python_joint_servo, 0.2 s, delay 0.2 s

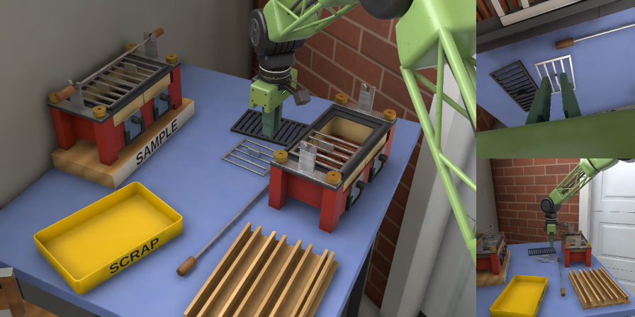R joints 1 48 81 0 50 -36, 994 -18 90, 1 0 -100, -58 82 0, 18. Torso joints 560. Base. Camera 64 416 797, 74 -29 -60, -35 -94 1
arm.servo_j([0.019, 0.842, 1.410, 0.001, 0.881, -0.634])
arm.gripper.move(0.018)
torso.move(0.560)
base.move(0.000, 0.000, 0.000)

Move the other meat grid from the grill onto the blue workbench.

arm.servo_j([0.059, 0.714, 1.561, 0.001, 0.862, -0.673])
